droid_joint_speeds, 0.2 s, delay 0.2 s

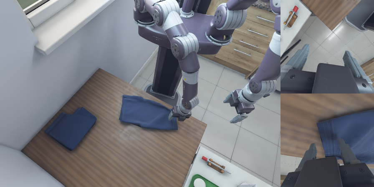R joints -47 83 13 58 -10 29 40, 385 127 42, 3 -9 -100, 28 -96 10, 62. L joints 26 16 46 96 0 22 -96, 362 340 262, 0 0 -100, -94 -34 0, 94. Torso joints 883. Base. Camera 807 15 957, -49 -14 -86, -32 95 3

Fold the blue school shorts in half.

[0.00, 0.12, -0.02, -0.10, 0.00, 0.00, 0.00, 0.34, 0.00, 0.00, 0.00, 0.00, 0.00, 0.00, 0.00, 0.00, 0.000, 0.000, 0.000, 0.00]
